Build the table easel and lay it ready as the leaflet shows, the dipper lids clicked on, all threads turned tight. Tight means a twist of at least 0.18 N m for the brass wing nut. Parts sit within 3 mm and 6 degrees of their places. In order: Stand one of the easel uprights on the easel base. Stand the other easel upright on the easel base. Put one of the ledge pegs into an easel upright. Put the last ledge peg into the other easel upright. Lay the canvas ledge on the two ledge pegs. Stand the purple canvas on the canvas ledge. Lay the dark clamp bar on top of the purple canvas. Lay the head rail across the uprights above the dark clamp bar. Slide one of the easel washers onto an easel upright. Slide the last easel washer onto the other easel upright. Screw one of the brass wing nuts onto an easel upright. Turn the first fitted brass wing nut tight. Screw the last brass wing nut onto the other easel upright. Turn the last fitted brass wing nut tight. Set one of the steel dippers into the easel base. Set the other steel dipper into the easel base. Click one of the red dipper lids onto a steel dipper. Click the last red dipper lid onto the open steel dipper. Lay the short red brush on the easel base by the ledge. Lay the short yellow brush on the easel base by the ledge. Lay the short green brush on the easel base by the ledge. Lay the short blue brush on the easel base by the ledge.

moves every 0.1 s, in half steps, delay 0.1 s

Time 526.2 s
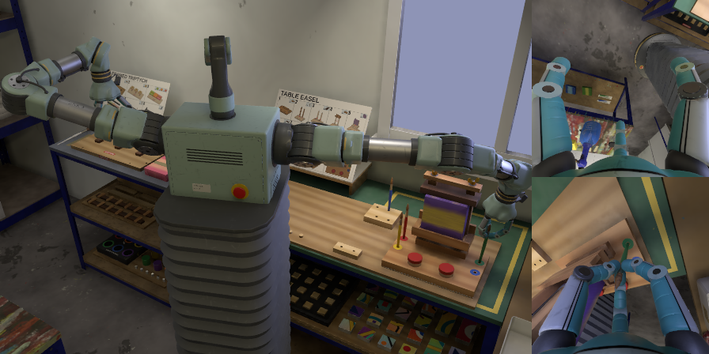C530 R663741576492598519494519402003t500491646i509505646m491505647e611652537 L368671643500600500596500528142t500582647i571459647m429459647e330622584

R496512500
R497508499
R499504498
Rt501507497i489495494m511495494
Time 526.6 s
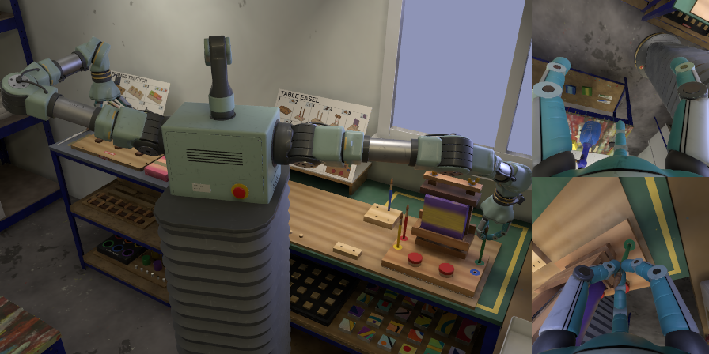C530 R663743576492598519494519402003t500491646i509505646m491505647e611653538 L368671643500600500596500528142t500582647i571459647m429459647e330622584

Rt500502499i496498498m504498498
Rt500499500i501500500m499500500
Rt500498500i502501500m498501500
Rt500497500i503502500m498502500
Rt500496500i503502500m497502500
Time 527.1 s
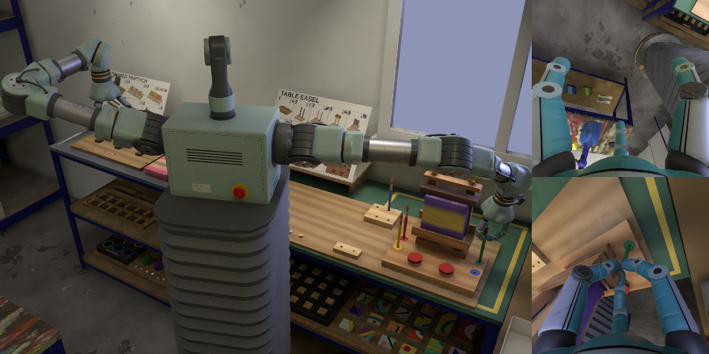C530 R663744576492598519494519402008t500489647i511506646m489505647e611653538 L368671643500600500596500528142t500582647i571459647m429459647e330622584

Rt500492499i507504500m494504499
Ri505503501m494504500
Rt500496500m496503500
hold
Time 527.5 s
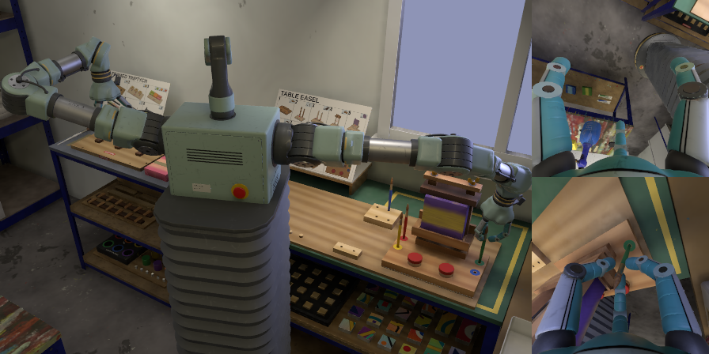C530 R663744576492598519494519402022t500481646i516509646m484509646e611653538 L368671643500600500596500528142t500582647i571459647m429459647e330622584

hold
hold
hold
R498488496
R498480496
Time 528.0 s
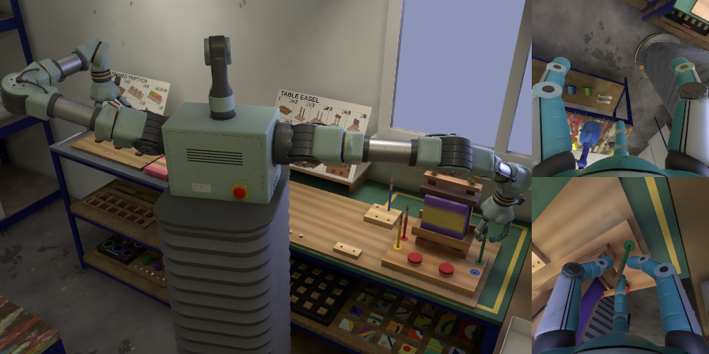C530 R663743576492598519494519402023t500480647i517510647m483510647e611653538 L368671643500600500596500528142t500582647i571459647m429459647e330622584

R497464499
R497454499
R497446499
R499444498
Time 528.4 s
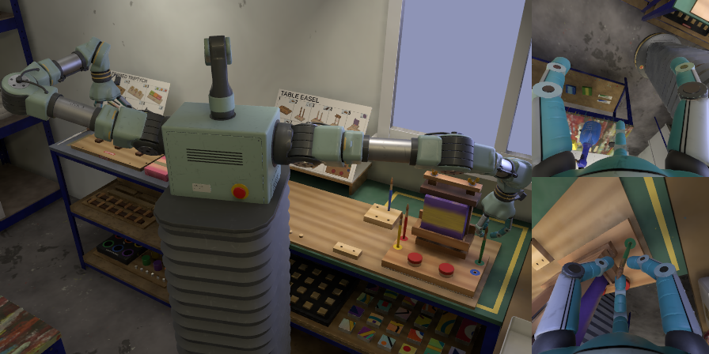C530 R663737576492598519494519402023t500480647i517510647m483510647e611650536 L368671643500600500596500528142t500582647i571459647m429459647e330622584

R499450498
R500460500
R509470504502502499500
R522476511503502496500t500498500i501501500m499500500
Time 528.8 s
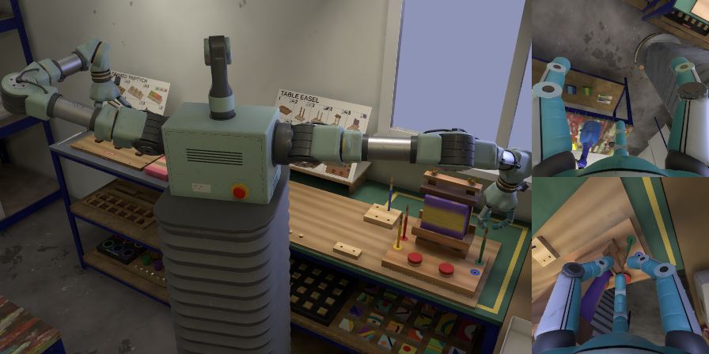C530 R663731576492598519494519402023t500480647i517510647m483510647e610647534 L368671643500600500596500528142t500582647i571459647m429459647e330622584

R538472525506502494500
R554464542506502490500t500499500
R564456566508504489500
R563452589509506486500
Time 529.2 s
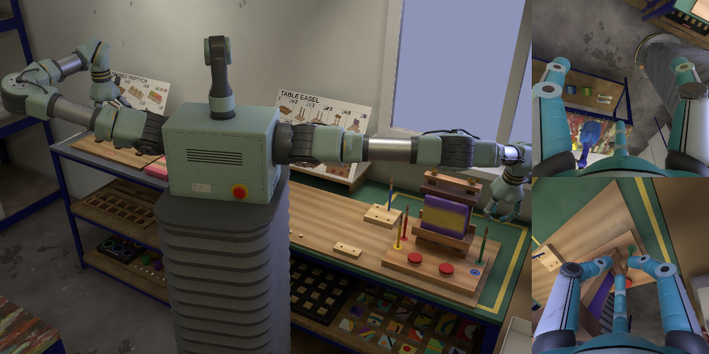C530 R671726583497597523494522403026t500479647i518510647m482510647e612651540 L368671643500600500596500528142t500582647i571459647m429459647e330622584

R543458611507508487500
R516466625504510486500
R481478635501510488500
R452486636498510492500
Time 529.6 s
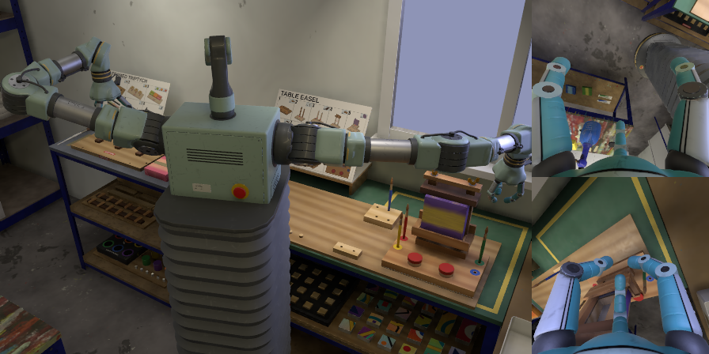C530 R676720602504597525491525404026t500479647i518510647m482510647e613657552 L368671643500600500596500528142t500582647i571459647m429459647e330622584

R422496631495508496500
R404504626494508497500e502504533
R389512615493508499500e501506536
R381516608489508501500e497514545
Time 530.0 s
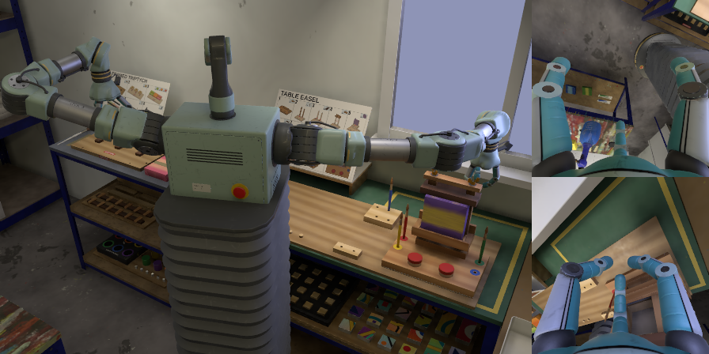C530 R663721623507597521487522403026t500479647i518510647m482510647e613659557 L368671643500600500596500528142t500582647i571459647m429459647e330622584

R372518600488506504500e496518552
R366518593487506505500
R361520585487506505500
R359520579485506506500
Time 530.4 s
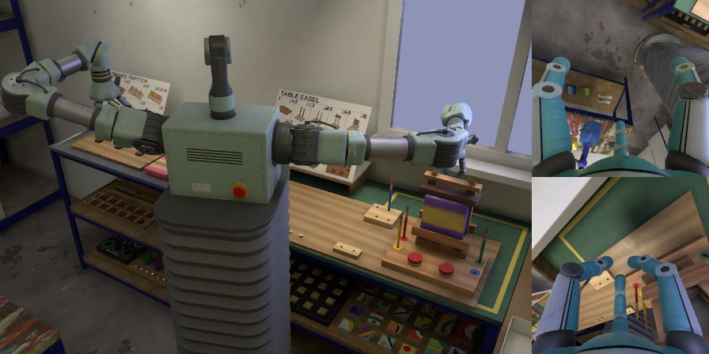C530 R642725640506599514483515403026t500479647i518510647m482510647e612662566 L368671643500600500596500528142t500582647i571459647m429459647e330622584

R358520573486506507500
R359518568484506508500
R372516557486506507500
R387512548488504507500
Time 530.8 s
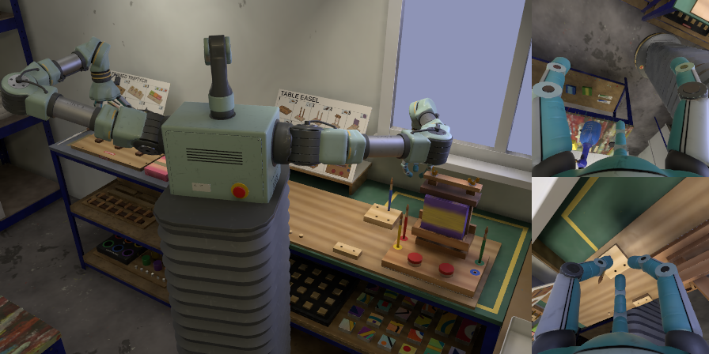C530 R619728651502600505479506402026t500479647i518510647m482510647e610665578 L367671643500600500596500528142t500582647i571459647m429459647e330622584

R416510533489504506500
R440506523493502504500
R465502512
hold
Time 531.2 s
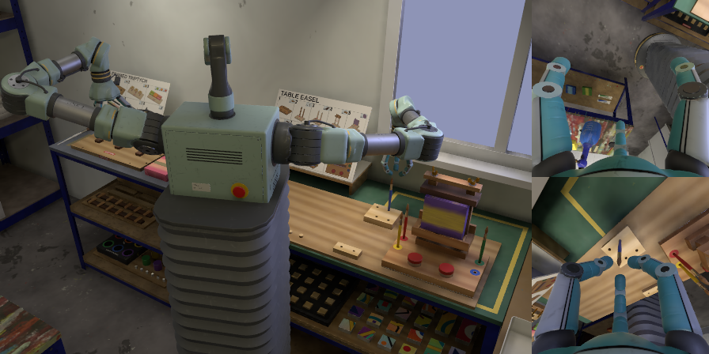C530 R608730656500600500477500403026t500479647i518510647m482510647e608667585 L367671643500600500596500528142t500582647i571459647m429459647e330622584

R493498499
hold
hold
R498504496
R498514496
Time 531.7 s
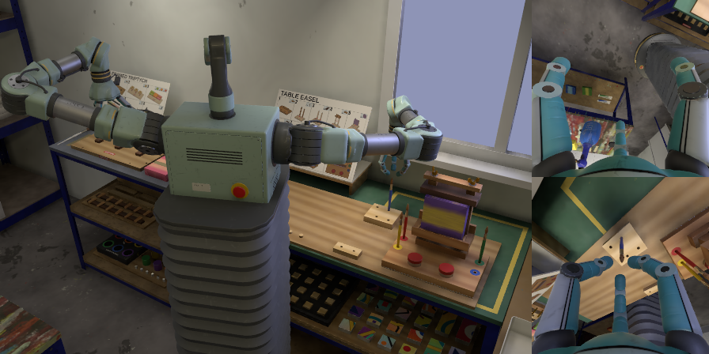C530 R607730656500600500477500403026t500479647i518510647m482510647e607667586 L367671643500600500596500528142t500582647i571459647m429459647e330622584

R497528495
R499542494
R499552494
R500554496500500500500
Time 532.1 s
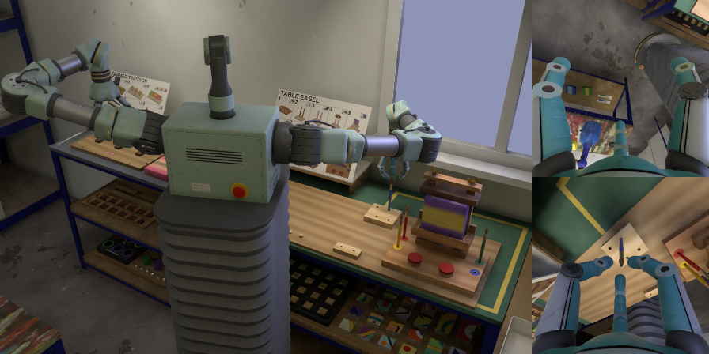C530 R607736656500600500477500403026t500479647i518510647m482510647e607670586 L367671643500600500596500528142t500582647i571459647m429459647e330622584

R501550497
R499542498
R499528498
R499518498
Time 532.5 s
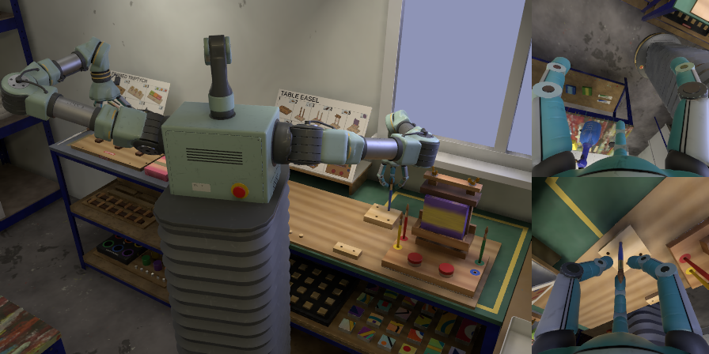C530 R607744656500600500478500403026t500479647i518510647m482510647e606674586 L367671643500600500596500528142t500582647i571459647m429459647e330622584

hold
hold
hold
Rt500504500i496497500m504498500
Rt500505500i495497500m505498500
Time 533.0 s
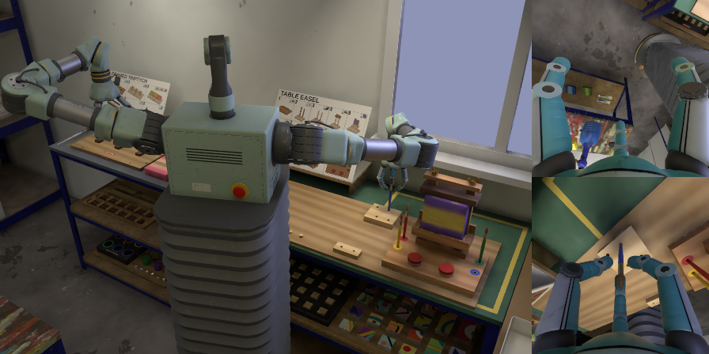C530 R607745656500600500478500403025t500479647i518510647m482510647e606674586 L367671643500600500596500528142t500582647i571459647m429459647e330622584

Rt500505500i495497500m505498500
Rt500505500i495497500m505497500
Rt500505500i495497500m505497500
Rt500505500i494497500m505497500
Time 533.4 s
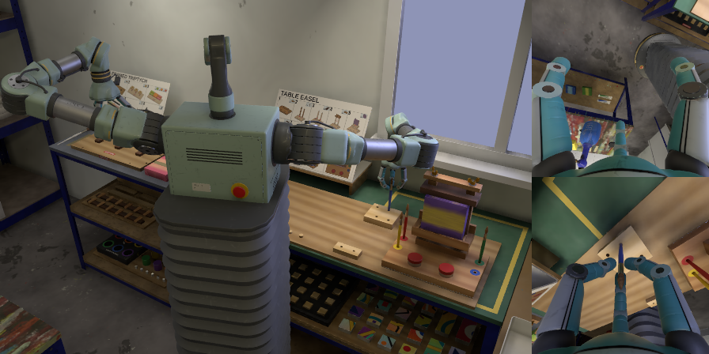C530 R607745656500600500478500403012t500486647i512507647m488507647e606674586 L367671643500600500596500528142t500582647i571459647m429459647e330622584

Rt500505500i494497500m505497500
Rt500502500i498499499m501499500
Rt500504497i493496495m506496496
Rt500508495i488493492m512493492
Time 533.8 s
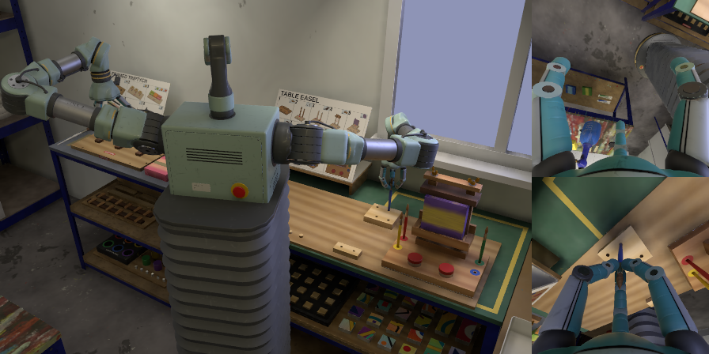C530 R607745656500600500478500403006t500489647i509505648m490506648e606674586 L367671643500600500596500528142t500582647i571459647m429459647e330622584

Rt500511493i485491490m515492490
R499494498t500511494i486492491m514493491
R499490498
R499478498t500510495
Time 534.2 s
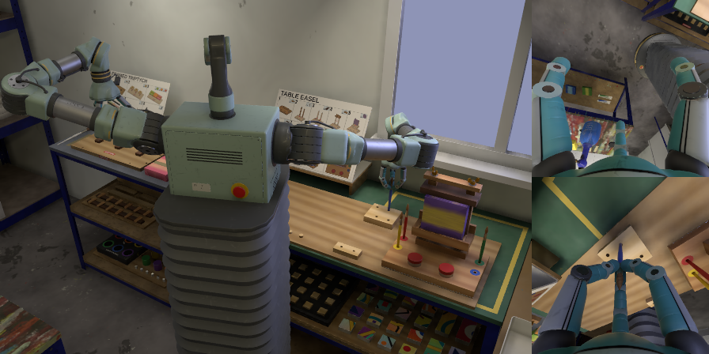C530 R607745656500600500478500403003t500490646i508504647m492505646e606674586 L367671643500600500596500528142t500582647i571459647m429459647e330622584

R501466497
R501452497
R499446498
R499452498
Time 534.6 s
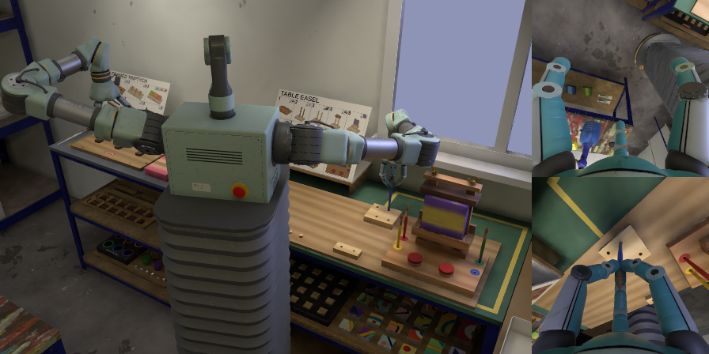C530 R607740656500600500477500403003t500490646i508504647m492505646e607671586 L367671643500600500596500528142t500582647i571459647m429459647e330622584

R499462498
R501476497
hold
hold
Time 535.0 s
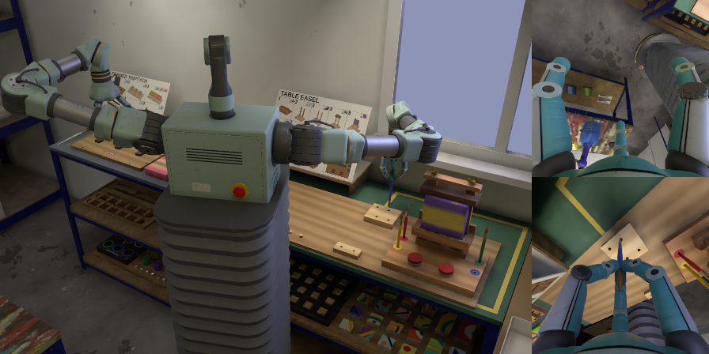C530 R607734656500600500478500403003t500490646i508504647m492505646e607669586 L367671643500600500596500528142t500582647i571459647m429459647e330622584

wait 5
R500498496
hold
hold
R499498498
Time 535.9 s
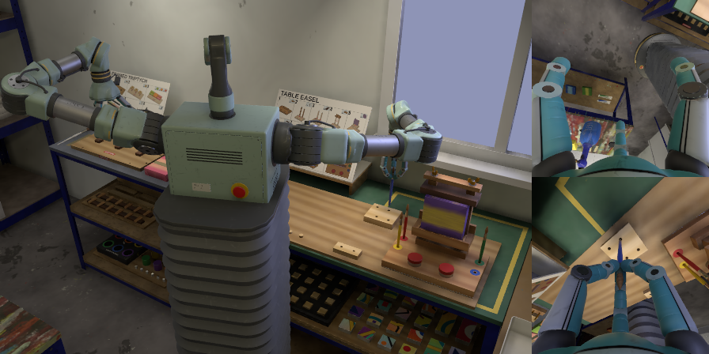C530 R607734656500600500477500403003t500490646i508504647m492505646e607669585 L367671643500600500596500528142t500582647i571459647m429459647e330622584

Rm513492492
hold
R506496494
R519494490500502500500
R541490479500506500500
R562486467501510502500
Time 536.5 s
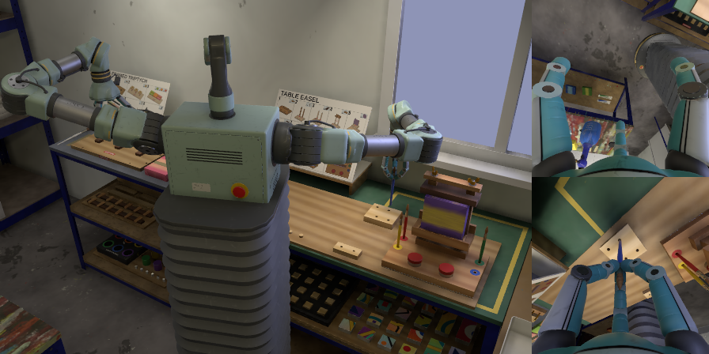C530 R609734655500600500476500403003t500490646i508504647m491505646e608668584 L367671643500600500596500528142t500582647i571459647m429459647e330622584

R588482453501512502500
R610478439501516502500
R627474428503518501500
R633472418503520501500
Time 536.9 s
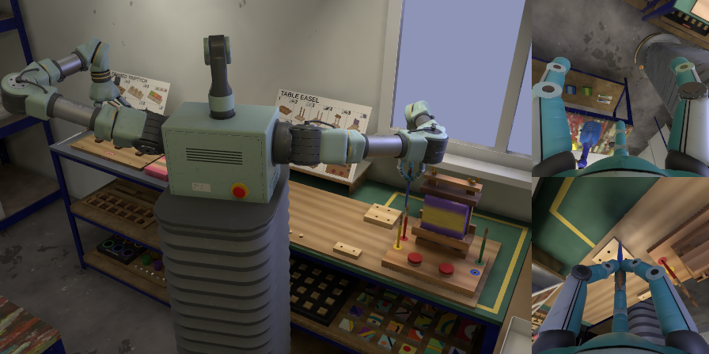C530 R625731646499600500469500405003t500490646i508504647m491505646e610665577 L367671643500600500596500528142t500582647i571459647m429459647e330622584

R634470411503522501500
R630470404501522502500
R627470397501522502500
R621472391503522501500
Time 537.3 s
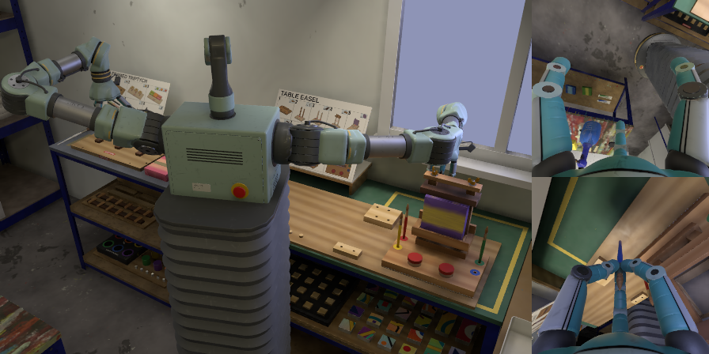C530 R647726631498600502457501410003t500490646i508504647m491505646e612662570 L368671643500600500596500528142t500582647i571459647m429459647e330622584

R615472385503524501500
R608474379503526501500
R597476372501528502500
R586480364501530502500
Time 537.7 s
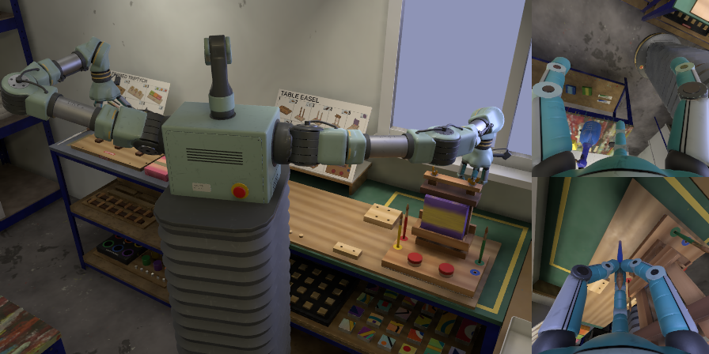C530 R665723612497600504445501417003t500490646i508504647m491505646e613659565 L368671643500600500596500528142t500582647i571459647m429459647e330622584

R571486356501532502500
R555494351503534501500
R530506351503536501500
R503518351503536501500
